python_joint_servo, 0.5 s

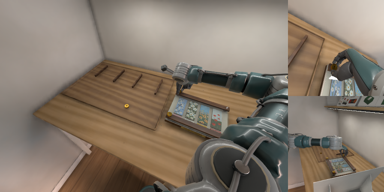R joints 84 97 -96 113 48 -82 100, 382 -540 66, 1 1 -100, 22 -98 0, 17, tips 15 30 124, 24 62 125, 6 61 125, -10 42 56, -22 41 51. Torso joints 630. Base. Head -38 46. Camera 114 -54 552, 55 -42 -72, -61 -79 0
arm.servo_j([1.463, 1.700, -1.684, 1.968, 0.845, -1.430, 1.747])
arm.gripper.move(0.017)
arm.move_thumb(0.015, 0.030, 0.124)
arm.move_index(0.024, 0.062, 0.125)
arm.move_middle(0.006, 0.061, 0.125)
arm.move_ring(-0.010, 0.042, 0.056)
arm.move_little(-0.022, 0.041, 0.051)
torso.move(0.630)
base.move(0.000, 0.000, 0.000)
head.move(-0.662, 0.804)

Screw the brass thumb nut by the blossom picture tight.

arm.servo_j([1.429, 1.406, -1.618, 1.604, 1.194, -1.940, 2.564])
arm.gripper.move(0.002)
arm.move_thumb(0.016, 0.035, 0.122)
arm.move_index(0.023, 0.060, 0.124)
arm.move_middle(0.006, 0.059, 0.124)
arm.move_ring(-0.011, 0.043, 0.056)
torso.move(0.634)
